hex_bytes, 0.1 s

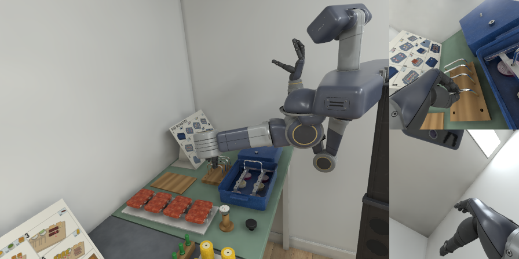R 399 64 1093, -54 -74 40, 66 -67 -34, 96, tips 15 -12 123, 21 106 124, 4 106 125, -13 107 122, -28 104 102. L 28 612 1118, 0 100 0, -21 0 -98, 0, tips 15 -42 124, 24 -51 125, 7 -50 125, -10 -40 65, -21 -39 59. Base. Camera 694, -4 33 94, 99 13 0

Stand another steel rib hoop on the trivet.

8008008008008008000008008008008008008008008008008008008008008008007FD8077D0800800800FFF7FA81280A7FF7F08038017F780D8008017EB8078007EE800800800
